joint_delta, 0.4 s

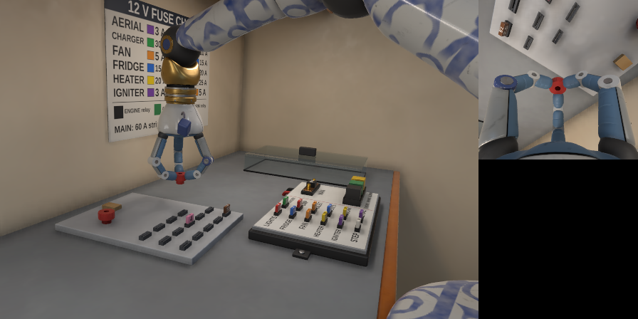R joints 7 50 10 60 -9 70 -20, 659 -20 64, 1 -1 -100, 92 39 0, 20, tips 0 -19 131, 15 8 132, -15 9 132. Torso joints 504. Base. Camera 145 435 254, 61 -76 -21, -77 -63 5

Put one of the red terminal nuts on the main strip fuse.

R664406603671437445100485t500508495i488494491m511493492
